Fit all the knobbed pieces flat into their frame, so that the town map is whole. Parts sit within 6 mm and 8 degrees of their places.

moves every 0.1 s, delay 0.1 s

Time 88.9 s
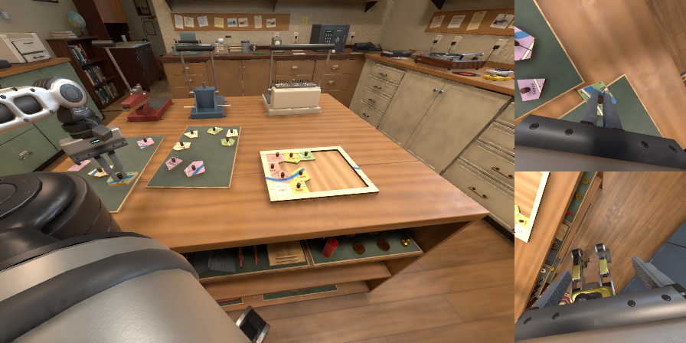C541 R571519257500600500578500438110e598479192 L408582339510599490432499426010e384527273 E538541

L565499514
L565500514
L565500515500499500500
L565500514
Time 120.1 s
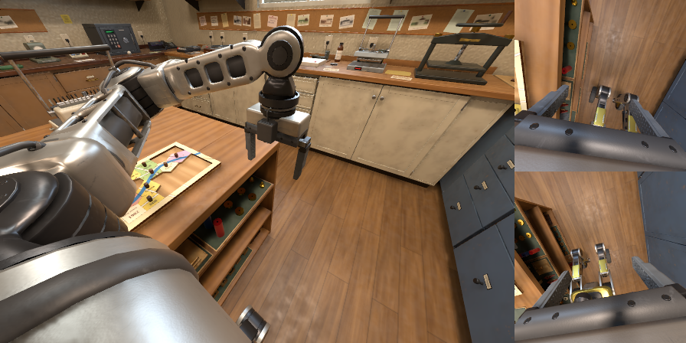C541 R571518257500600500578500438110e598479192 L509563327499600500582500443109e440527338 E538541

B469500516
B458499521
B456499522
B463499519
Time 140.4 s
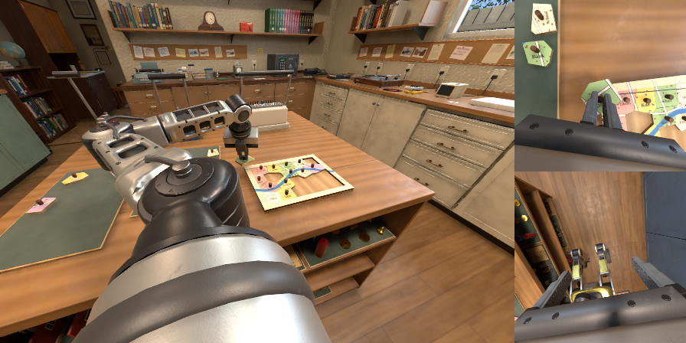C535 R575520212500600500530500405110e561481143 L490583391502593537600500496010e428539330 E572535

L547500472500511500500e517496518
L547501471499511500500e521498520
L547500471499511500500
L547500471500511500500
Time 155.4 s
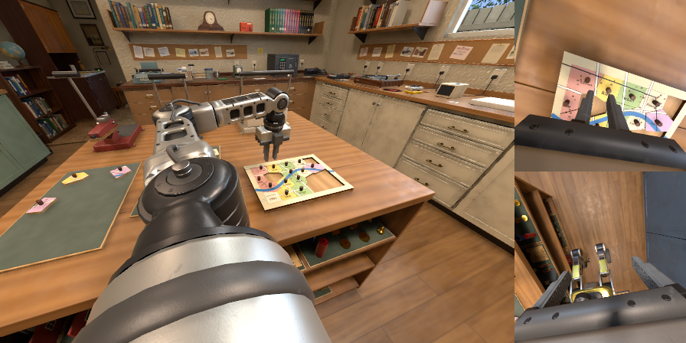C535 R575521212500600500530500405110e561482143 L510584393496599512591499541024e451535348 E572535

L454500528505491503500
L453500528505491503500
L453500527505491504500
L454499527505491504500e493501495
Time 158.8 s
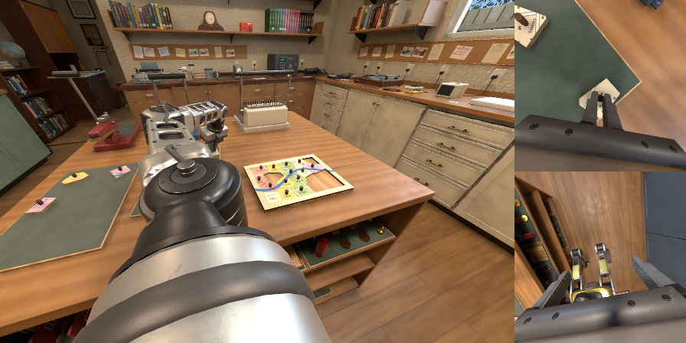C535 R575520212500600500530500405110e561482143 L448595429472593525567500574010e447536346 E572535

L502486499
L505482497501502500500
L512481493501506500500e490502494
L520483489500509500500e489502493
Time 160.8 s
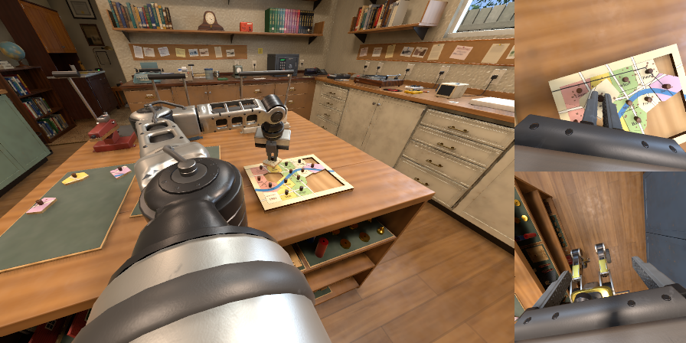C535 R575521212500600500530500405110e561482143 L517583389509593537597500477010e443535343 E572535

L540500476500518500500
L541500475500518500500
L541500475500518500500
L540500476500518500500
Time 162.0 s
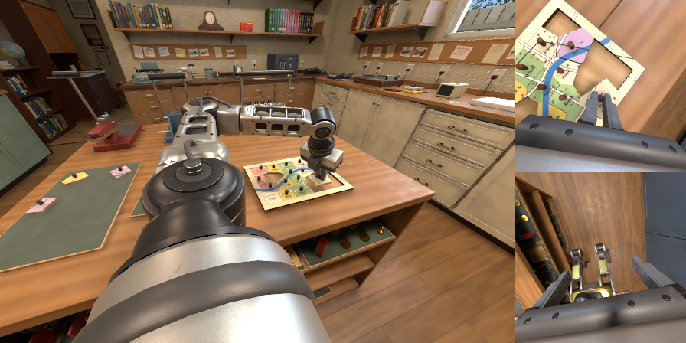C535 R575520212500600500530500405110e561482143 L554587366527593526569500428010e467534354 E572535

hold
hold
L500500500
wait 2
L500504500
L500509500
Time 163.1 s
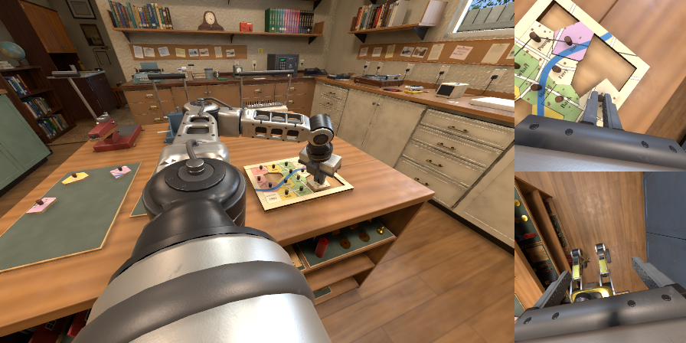C535 R575521212500600500530500405110e561482143 L554591366527593525569500427010e467534354 E572535

L499505499
L499504498
L499503499
L500502500
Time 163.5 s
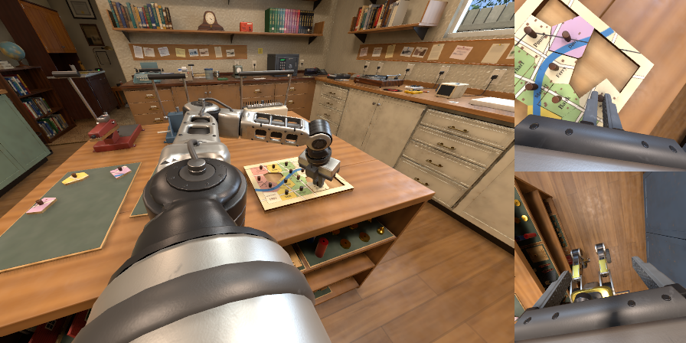C535 R575521212500600500530500405110e561482143 L553594366527593525569500427010e467534354 E572535

hold
hold
L500501500500500500514
hold
hold
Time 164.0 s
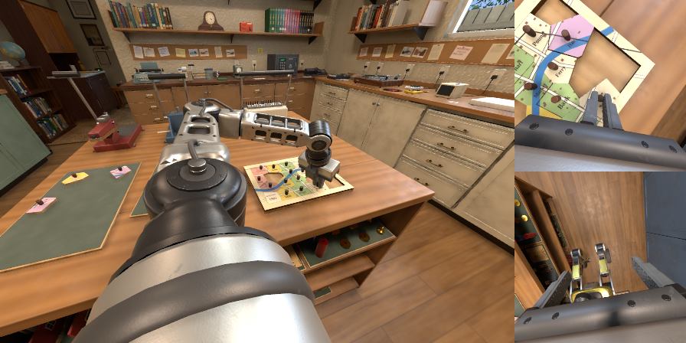C535 R575521212500600500530500405110e561482143 L553594366527593526569500427012e467534354 E572535

hold
L500497500
L500493500
L498488501500499500500
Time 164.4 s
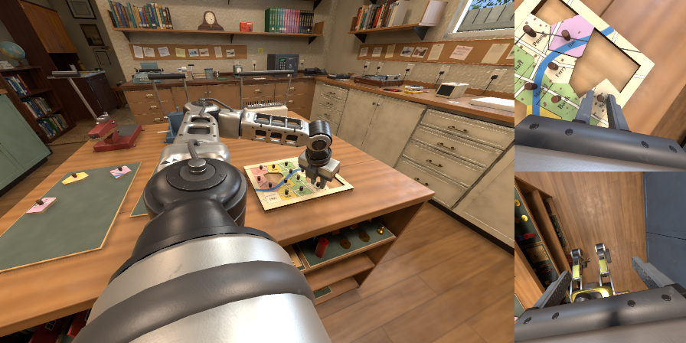C535 R575521212500600500530500405110e561482143 L553594366527593526569500427024e467534354 E572535

L496483501500498500500
L489482504500496500500
L479484508500493500500
L468488512500489500500e474502491
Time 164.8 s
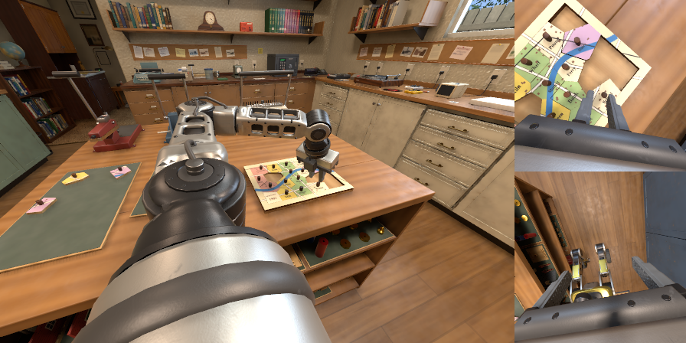C535 R575521212500600500530500405110e561482143 L550587367526593527572500431024e464534353 E572535

Re499502501 L458493515500485500500e468504487
Re499499500 L452497518500483500500e465504484
L449499519500482500500e464502480
L447501519499482500500e467502479
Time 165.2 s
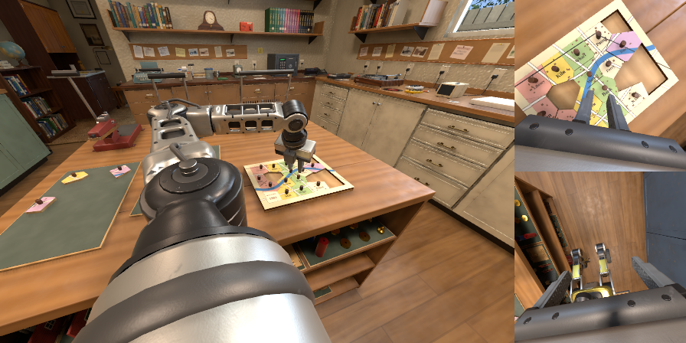C535 R575520212500600500530500405110e561482143 L531583374519593532586500449024e451534348 E572535

L447500519500482500500e470502478
L447500519500481501500e472502478
L447500519500481501500e475502478
L447500519500482500500e478502478
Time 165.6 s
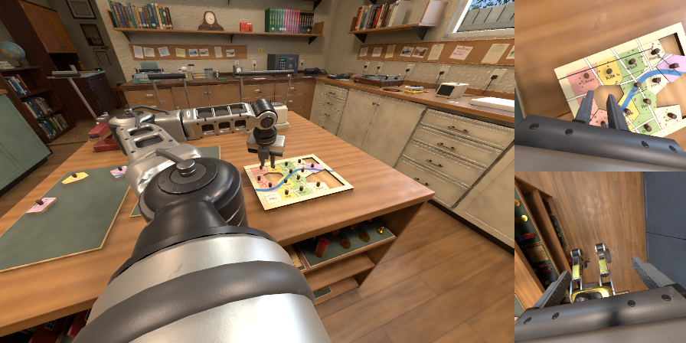C535 R575520212500600500530500405110e561481143 L507584383509593536597500476024e436536338 E572535

L448500519500482500500e480501479
L448500518500481501500e483500481
L447500518500481501500e485500482
L447500518500482500500e488501484
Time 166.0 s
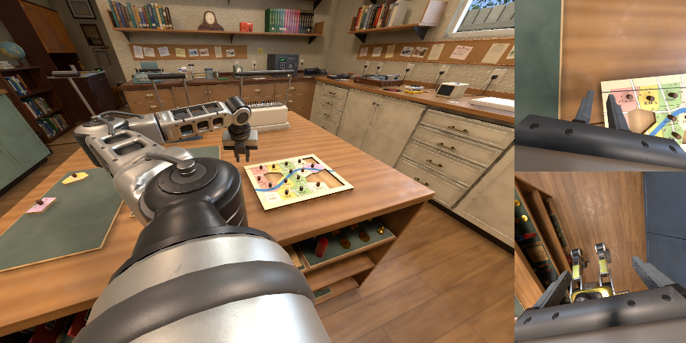C535 R575520212500600500530500405110e561481143 L484584391499593537600500504024e427536328 E572535

L448500518500482500500e490500486
L448500518500481501500e493499490
L447500518500481501500e496500494
L447500517500482500500
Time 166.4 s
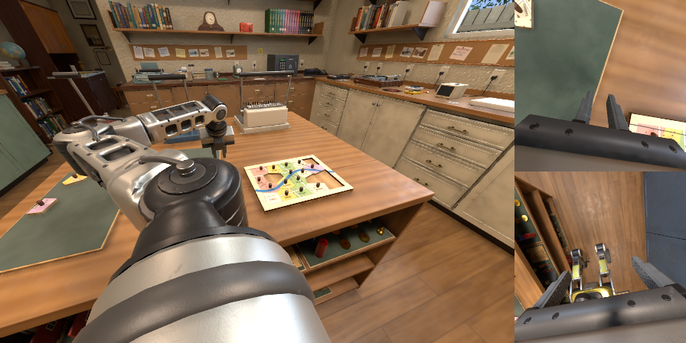C535 R575521212500600500530500405110e561481143 L460584399488593535595500532024e423537323 E572535

L448500517501482500500
L448500518501481501500
L448499518500481501500e505500508
L448499517500482500500
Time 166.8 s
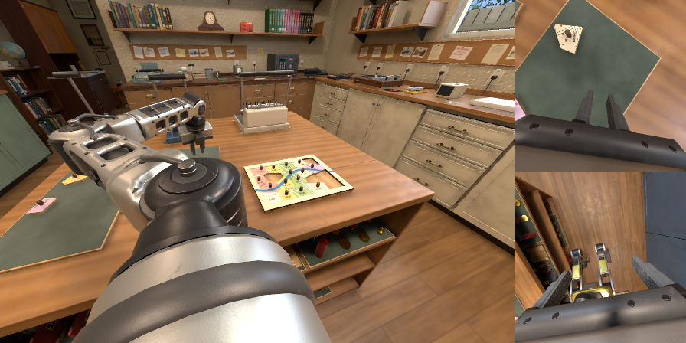C535 R575521212500600500530500405110e561481143 L437584407479593530582500558024e423536322 E572535

L448500517500482500500
L452501516501483501500
L458504515501485501500
L465506512500488501500
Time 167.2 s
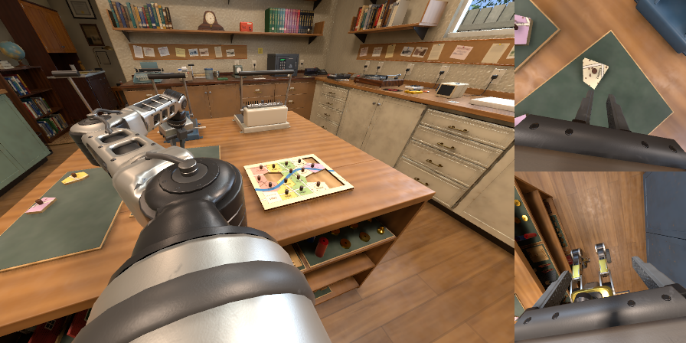C535 R575520212500600500530500405110e561481143 L415584414472593523563500577024e427535328 E572535

L475506509500491501500
L485506506501494500500
L492505504
L497504502500499501500
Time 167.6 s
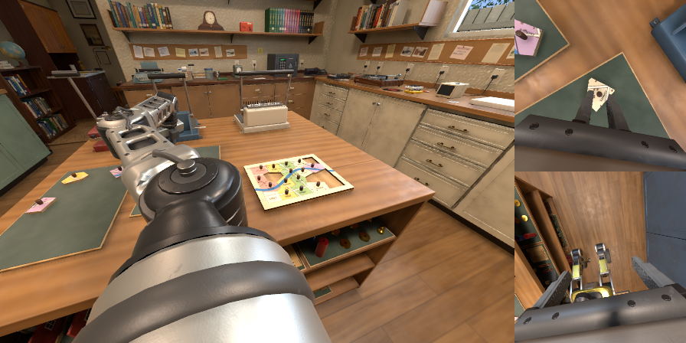C535 R575520212500600500530500405110e561481143 L404587417469593520553500585024e433536335 E572535

L500502501
L500501501500500500500
hold
L500500500
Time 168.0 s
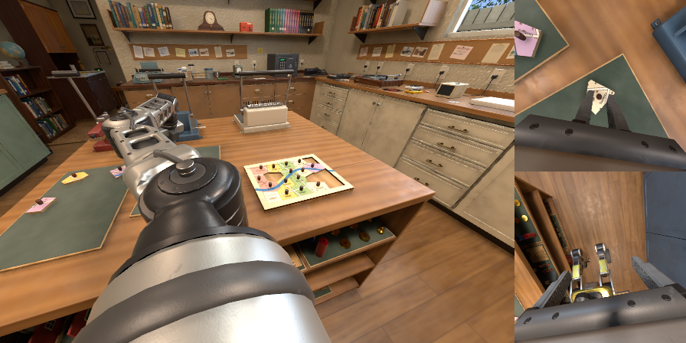C535 R575520212500600500530500405110e561481143 L404588418469593519553500585024e434536336 E572535

hold
hold
L500505500
L500511500500500501500
L501514500
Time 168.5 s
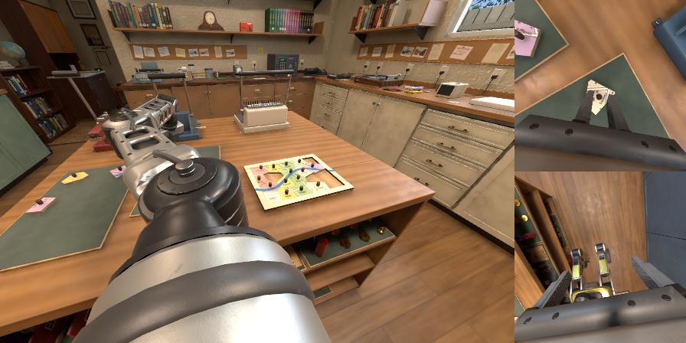C535 R575520212500600500530500405110e561481143 L404589418469593519553500585024e434536336 E572535

L501513500
L500509500
L499506500
hold
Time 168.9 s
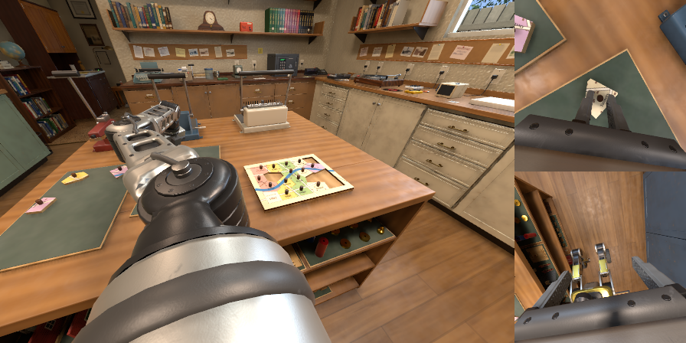C535 R575520212500600500530500405110e561481143 L404594418468593519553500585024e434539336 E572535

hold
L501500500500500500476
hold
hold
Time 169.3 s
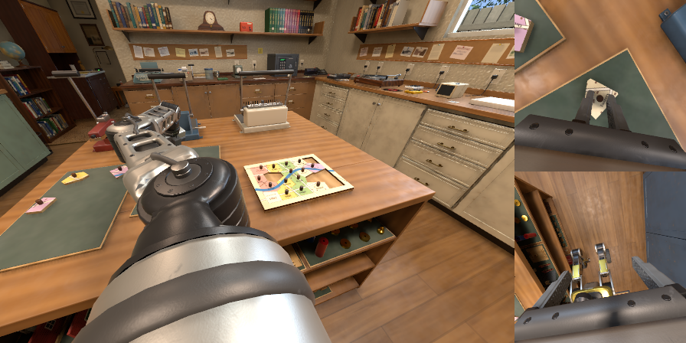C535 R575520212500600500530500405110e561481143 L404594418468593520553500585012e434539336 E572535

L499500500
L499499500
L500496500
L501492500500501500500
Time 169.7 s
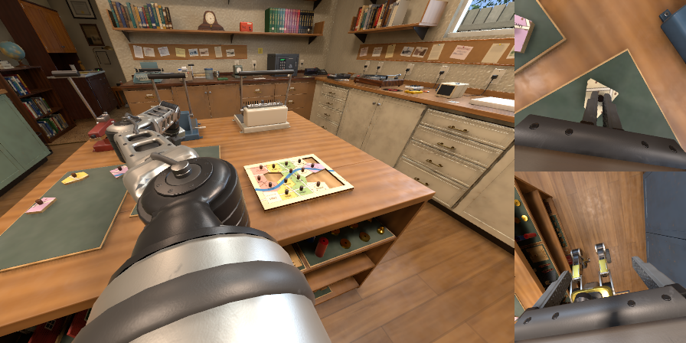C535 R575520212500600500530500405110e561481143 L404594418468593519553500585010e434539336 E572535

L502486499
L506482498500502500500
L515481496500506500500
L524483494500510500500
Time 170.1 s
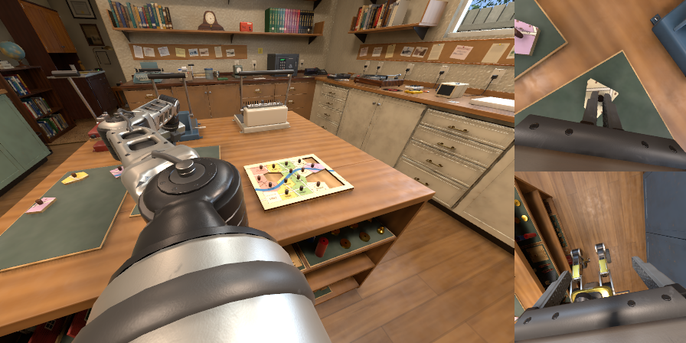C535 R575520212500600500530500405110e561481143 L406588417469593521555500583010e433536335 E572535

L534486492500513500500
L542490490500516500500
L547495489500518499500
L548499488499519499500e492505488
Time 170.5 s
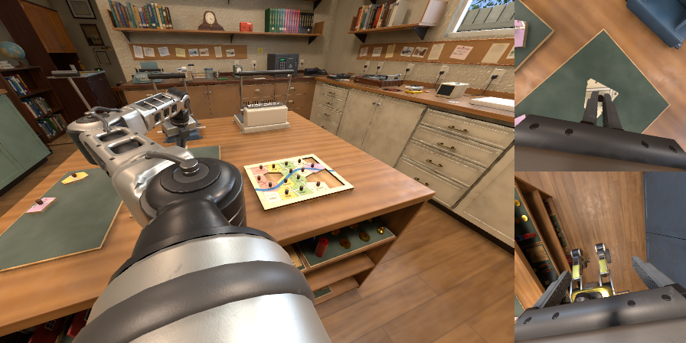C535 R575520212500600500530500405110e561481143 L422582413473592527572500569010e426534328 E572535

L549501488499519500500
L550501488500519500500
L550501488500519499500
L549501488500519499500
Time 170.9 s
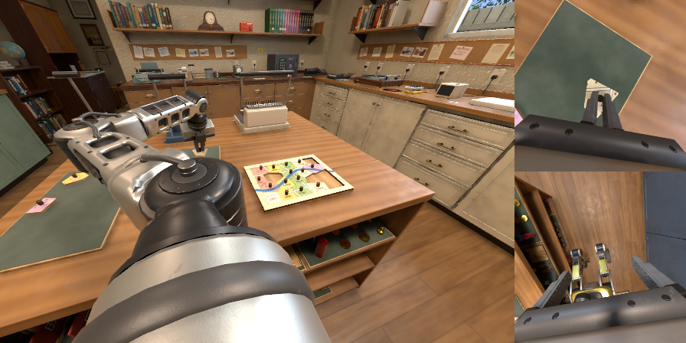C535 R575521212500600500530500405110e561482143 L444583408482592534589500546010e424536324 E572535

L549501488499519500500e502502503
L549500487499519500500e505503507
L550499487500519500500e505501507
L549500487500519499500e506501508
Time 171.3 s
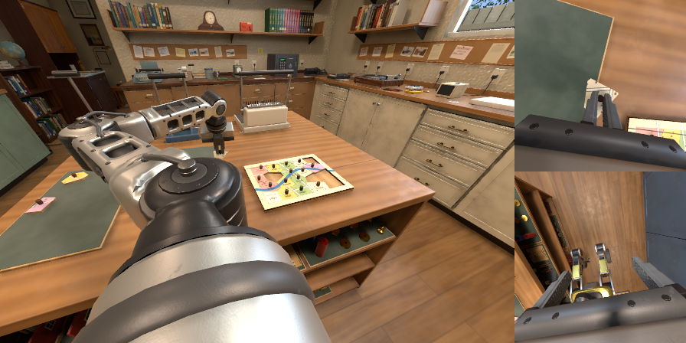C535 R575520212500600500530500405110e561482143 L466582402493593537598501518010e424536325 E572535

L549501488500519499500e509500512
L550500488500519500500e510500513
L550499487500519500500e513502515
L549499486499519500500
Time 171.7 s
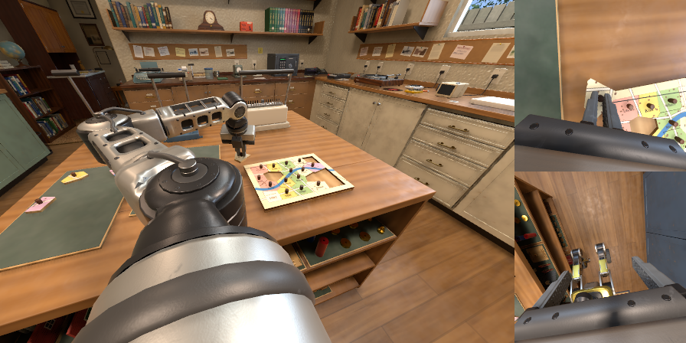C535 R575520212500600500530500405110e561481143 L488582396504593538599501488010e428535330 E572535

L549501486499519500500
L549501486500519500500
L549500487500519499500
L549500487500519499500e523500518
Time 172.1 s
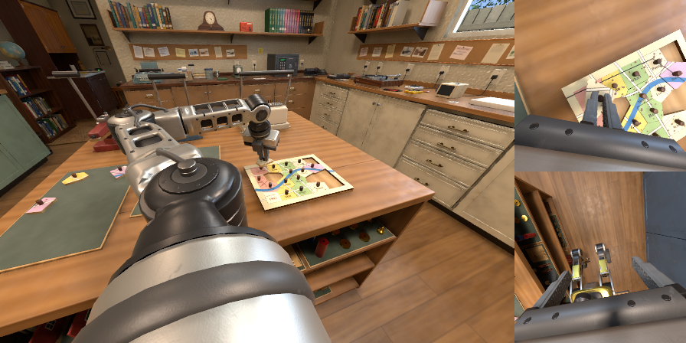C535 R575521212500600500530500405110e561481143 L510583390514593535592501460010e436535338 E572535

L549500486500519500500e527502519
L549500486500519500500
L549499486500519499500
L548500486500518499500
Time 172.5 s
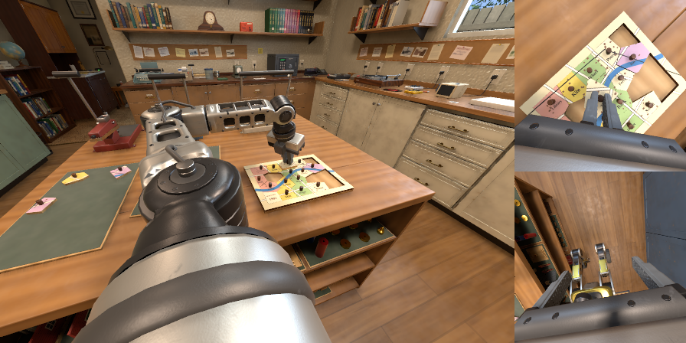C535 R575521212500600500530500405110e561481143 L532583384524593529576500435010e448535346 E572535

L543502487500516500500
L537504489500514500500
L527505492500511500500
L519505494500508500500
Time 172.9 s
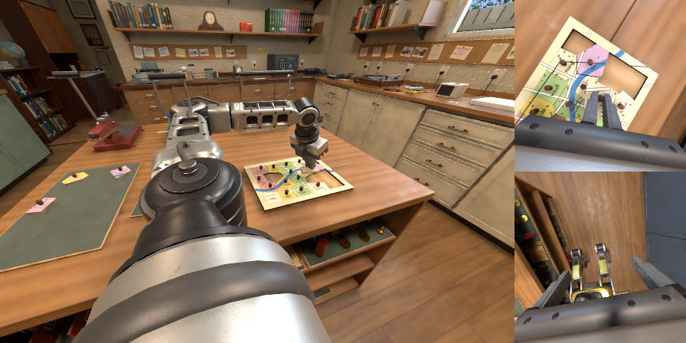C535 R575521212500600500530500405110e561481143 L550584378530593522559500419010e461534352 E572535

L511506496500505499500
L505506498
L502504499
L501503500
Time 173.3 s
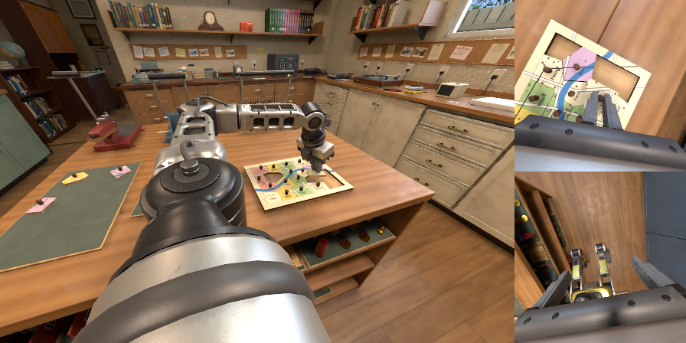C535 R575520212500600500530500405110e561481143 L554586377532593520554500416010e465534353 E572535

hold
L500501500
hold
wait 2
L499504500500500501500
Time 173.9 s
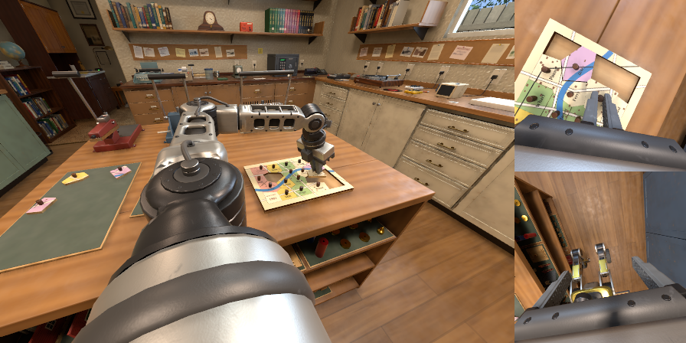C535 R575521212500600500530500405110e561481143 L554587377532593520554500416010e465534353 E572535

L499509500
L500511500499500501500
L500510500
L499508500
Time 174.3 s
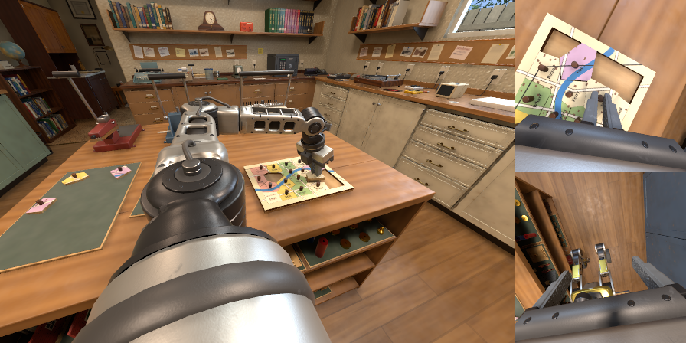C535 R575521212500600500530500405110e561481143 L554590377531593520554500416010e466534354 E572535

L499507501
L499505500
L499504500
L500503500
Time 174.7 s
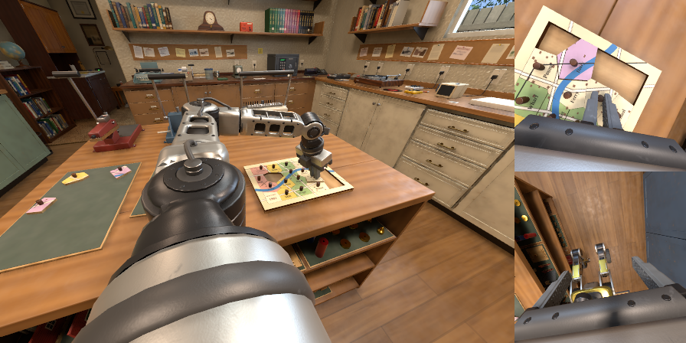C535 R575521212500600500530500405110e561481143 L554593377530593519554500416010e466534354 E572535

L500502500
L500501500
hold
hold
L500501500500500500514
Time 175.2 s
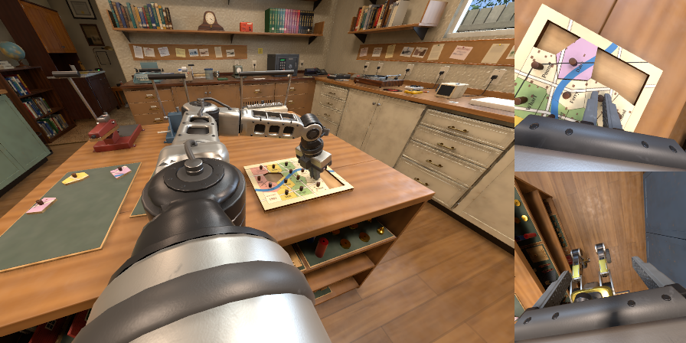C535 R575521212500600500530500405110e561481143 L554594377531593519554500416010e466534354 E572535

hold
hold
L500500500
L500498500
L500493500
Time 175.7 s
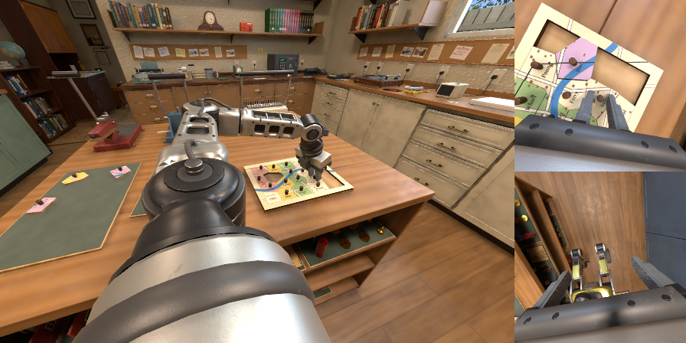C535 R575521212500600500530500405110e561481143 L554594377531593519554500416024e466534354 E572535

L499487500500499500500
L497483500500497500500
L492482500500492500500
L484484500500485500500
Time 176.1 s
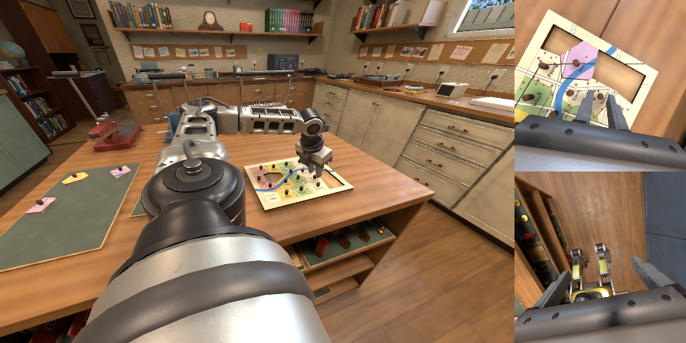C535 R575521212500600500530500405110e561481143 L553589377530593520556500417024e465534353 E572535

L475488501501476500500
L468493501501468499500
L463497501501463499500e482502494
L460500500501461500500e484503494
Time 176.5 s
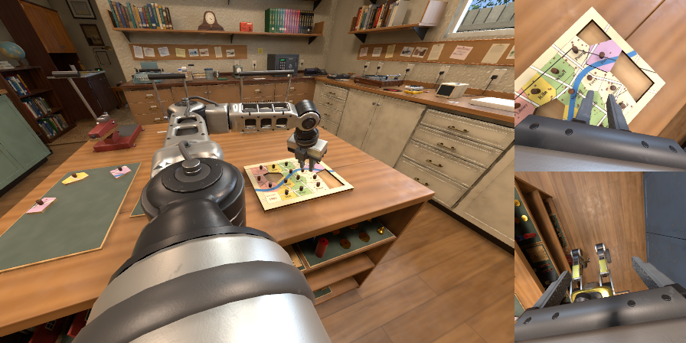C535 R575521212500600500530500405110e561481143 L543584377522593530581500441024e459533351 E572535

Re500500500 L459500500500460500500e486503494
L458500499500460500500
L458500498501460500500
L458500498501460501500
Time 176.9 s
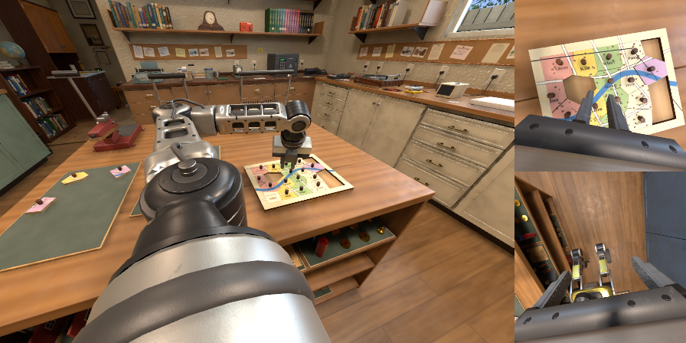C535 R575520212500600500530500405110e561481143 L525583377501592538600500497024e452534348 E572535

L459500497501460501500
Re500499500 L459501496501460501500e489503494
L458500495501460500500e487504492
L459500495500460500500e487497493
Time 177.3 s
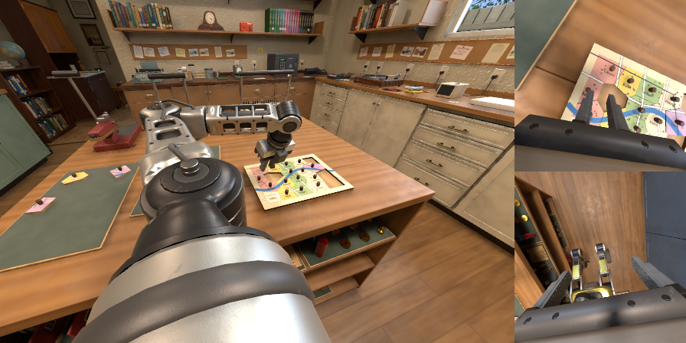C535 R575520212500600500530500405110e561481143 L506584376478591534584500555024e447534346 E572535

Re500500500 L460500495500460501500e488485492
L460500495500460502500e489477491
L461500494500460502500e488473489
L462500494501460501500e490471488
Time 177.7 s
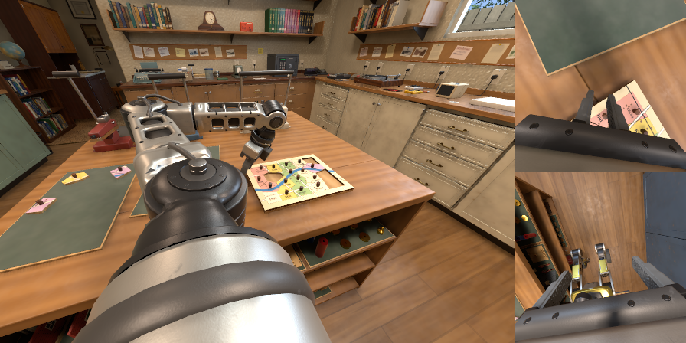C535 R575521212500600500530500405110e561481143 L488584373461591515536501593024e441529341 E572535

L462499494501460501500e490471486
L463499494500460501500e490478486
L464500494500460501500e488489486
L464500494499460501500e490487486
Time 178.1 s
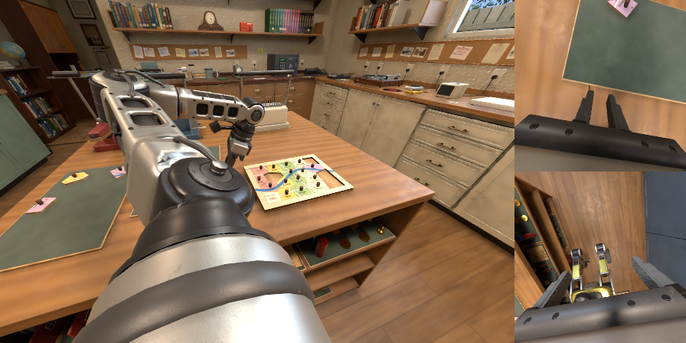C535 R575520212500600500530500405110e561481143 L471583371458590489475500597024e436518336 E572535

L464500494499461501500e491486486
L465499494500461501500
L466500495499460501500
L466500495499460500500
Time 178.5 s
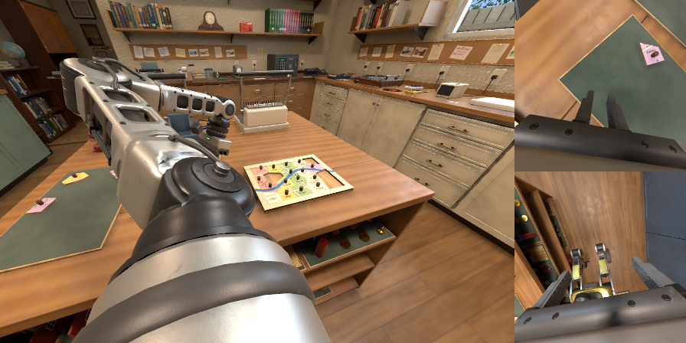C535 R575521212500600500530500405110e561481143 L455584368471590466424500565024e432513329 E572535

L466500496499461500500
L467500497499461500500
L467500497499461500500
L467500498499461500500
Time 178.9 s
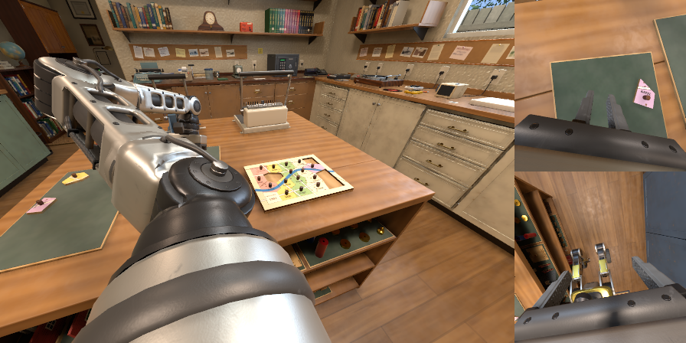C535 R575521212500600500530500405110e561482143 L440584366496589454400501509024e427513324 E572535

L467500499499461500500
L467500500499461500500
L469501500499463500500
L472504500499467500500
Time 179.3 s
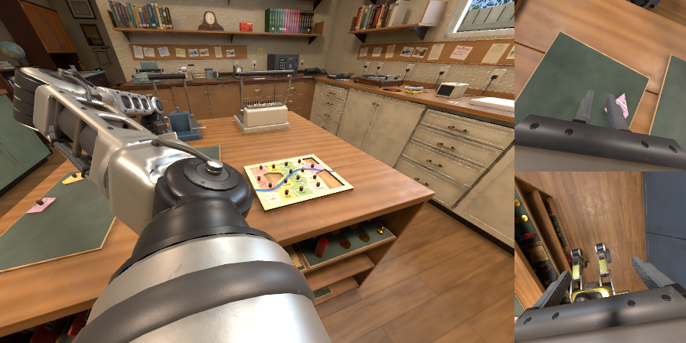C535 R575521212500600500530500405110e561482143 L425584366524588459413500450024e423517319 E572535

L477507501500474500500
L483507501500481500500
L489506501500488500500
L494506500500493500500
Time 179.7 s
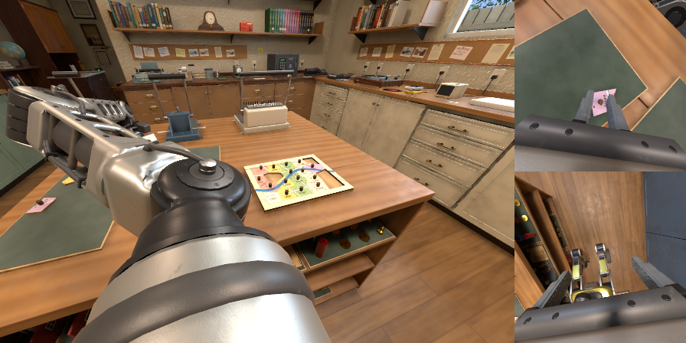C535 R575521212500600500530500405110e561482143 L415586366539587472441500419024e420522317 E572535

L498504500
L500502500
L500501501
hold
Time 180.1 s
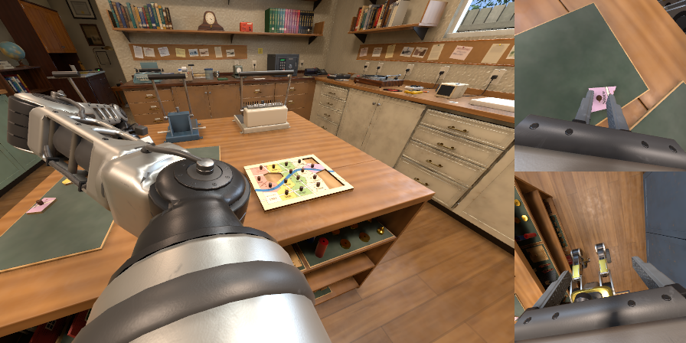C535 R575521212500600500530500405110e561482143 L413588366541587474447500415024e420524316 E572535

L500500500
hold
hold
L500505500500499500500
L500511499
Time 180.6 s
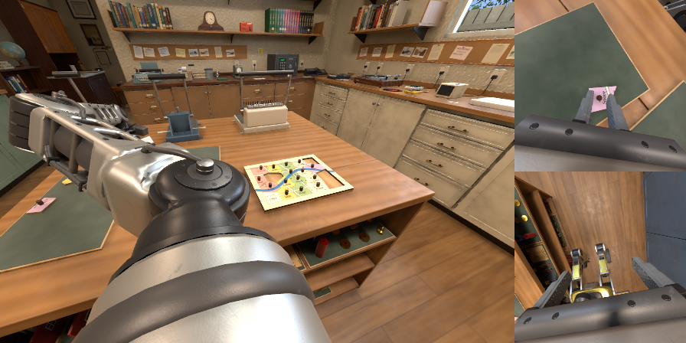C535 R575521212500600500530500405110e561481143 L413588366541588474446500416024e420524316 E572535

L500514499
L500513500
L500510500
L500506500
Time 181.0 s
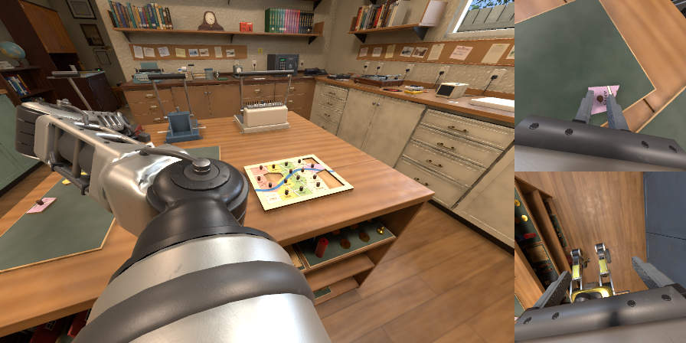C535 R575521212500600500530500405110e561481143 L413594366541587474447500415024e420527316 E572535

L500503500
hold
hold
L500500500499500501476
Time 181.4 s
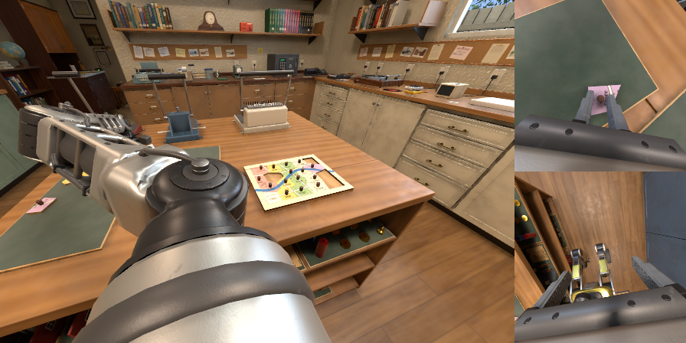C535 R575521212500600500530500405110e561481143 L413595366541587474447500415024e420528317 E572535

hold
L500500500500500500500
hold
L500499500
